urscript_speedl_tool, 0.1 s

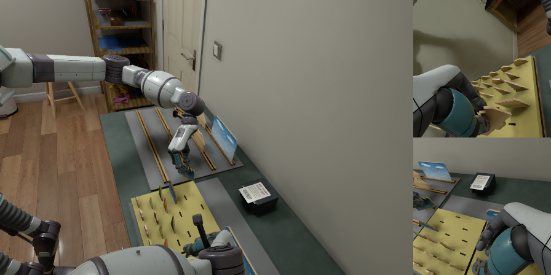R 30 652 345, -56 76 33, 77 34 53, 19, tips 21 38 153, 30 78 154, 6 78 154. L -19 711 698, 30 92 -27, 51 8 86, 0, tips 21 -47 153, 30 -67 155, 6 -69 155. Base. Camera 881, 6 62 78, 100 -9 0

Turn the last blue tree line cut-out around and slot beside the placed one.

speedl(in_tool([0.000, 0.000, 0.000, 0.00, 0.00, 0.00]), a=5) # right
rq_move(214) # right
set_thumb([0.000, 0.000, 0.000]) # right
set_index([0.000, 0.000, 0.000]) # right
set_middle([0.000, 0.000, 0.000]) # right
speedl(in_tool([-0.124, -0.189, 0.088, 0.52, 0.12, 1.14]), a=5) # left
rq_move(255) # left
set_thumb([0.000, 0.000, 0.000]) # left
set_index([0.000, 0.000, 0.000]) # left
set_middle([0.000, 0.000, 0.000]) # left
set_base([0.000, 0.000, 0.00])
